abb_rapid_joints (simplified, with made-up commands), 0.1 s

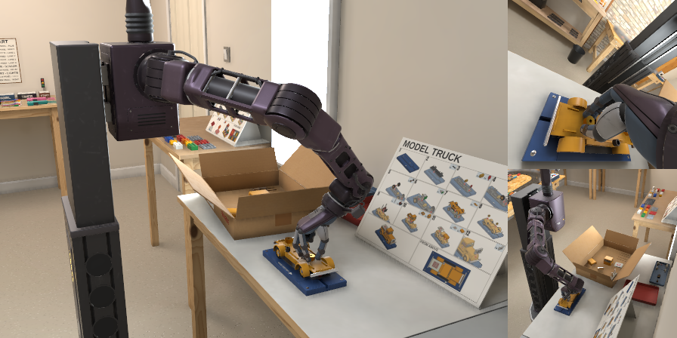R joints 80 60 -124 83 117 -76 -146, 334 -340 57, 0 0 -100, -92 39 0, 12, tips 13 24 105, 20 45 106, 6 51 106, -8 34 55, -18 33 50. Torso joints 748. Base. Camera -217 -1262 575, 39 88 -28, 91 -41 -1
MoveAbsJ [80.0,59.7,-123.7,82.6,116.9,-76.1,-145.7], v10, fine, tool0;
g_MoveTo 12.3;
Set_thumb [12.7,23.6,104.5];
Set_index [20.3,45.4,106.2];
Set_middle [5.5,51.5,105.8];
Set_ring [-8.4,33.6,55.5];
Set_little [-17.7,32.8,49.8];
Set_torso [747.6];
Set_base [0.0,0.0,0.0];

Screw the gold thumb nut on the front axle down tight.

MoveAbsJ [76.9,65.0,-119.9,81.6,125.5,-69.8,-134.4], v300, fine, tool0;
g_MoveTo 0.0;
Set_thumb [13.7,35.8,101.5];
Set_index [18.8,42.0,103.6];
Set_middle [5.0,43.2,103.2];
Set_ring [-8.4,33.6,53.5];
Set_little [-17.7,32.8,47.8];
Set_base [0.1,0.0,0.0];
